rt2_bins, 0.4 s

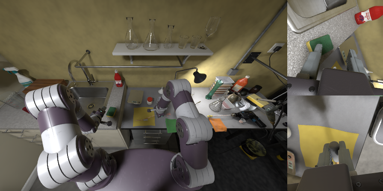R 473 -125 932, 24 4 -97, -93 -28 -24, 17. L 418 311 1079, 82 12 -57, 52 -58 63, 51. Base. Head 0 48. Camera 21 1 1696, 67 0 -74, 0 -100 0

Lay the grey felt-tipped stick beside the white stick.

0 127 136 115 127 154 110 222 128 128 128 128 128 128 117 128 128 128 128 128
